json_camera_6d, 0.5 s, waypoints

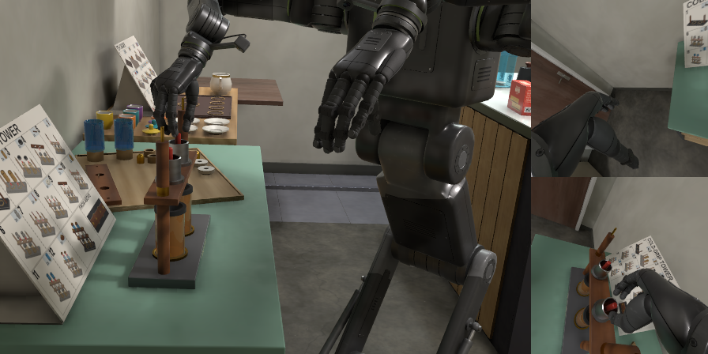R -174 -99 1164, -6 96 29, -53 21 -82, 30, tips 14 23 124, 24 68 125, 6 68 125, -10 42 59, -22 40 52. L 112 -58 774, -4 95 32, 69 -20 70, 96, tips 15 12 123, 21 -106 124, 4 -106 125, -13 -107 122, -28 -104 102. Base. Camera 528, 4 -95 -31
{"right": {"position": [-0.174, -0.099, 1.164], "rotation": [0.846, 0.203, -0.493, -0.529, 0.211, -0.822], "gripper": 0.030, "thumb": [0.014, 0.023, 0.124], "index": [0.024, 0.068, 0.125], "middle": [0.006, 0.068, 0.125], "ring": [-0.010, 0.042, 0.059], "little": [-0.022, 0.040, 0.052]}, "left": {"position": [0.112, -0.058, 0.774], "rotation": [-0.723, -0.248, 0.645, 0.690, -0.199, 0.696], "gripper": 0.096, "thumb": [0.015, 0.012, 0.123], "index": [0.021, -0.106, 0.124], "middle": [0.004, -0.106, 0.125], "ring": [-0.013, -0.107, 0.122], "little": [-0.028, -0.104, 0.102]}, "base": [0.000, 0.000, 0.000]}

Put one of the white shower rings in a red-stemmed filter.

{"right": {"position": [-0.169, -0.184, 1.168], "rotation": [0.846, 0.205, -0.492, -0.529, 0.218, -0.820], "gripper": 0.065, "thumb": [0.015, 0.007, 0.125], "index": [0.023, 0.086, 0.125], "middle": [0.007, 0.085, 0.125], "ring": [-0.010, 0.040, 0.066], "little": [-0.021, 0.039, 0.059]}, "left": {"position": [0.112, -0.058, 0.774], "rotation": [-0.723, -0.246, 0.646, 0.690, -0.202, 0.695], "gripper": 0.096, "thumb": [0.015, 0.012, 0.123], "index": [0.021, -0.106, 0.124], "middle": [0.004, -0.106, 0.125], "ring": [-0.013, -0.107, 0.122], "little": [-0.028, -0.104, 0.102]}, "base": [0.000, 0.000, 0.000]}
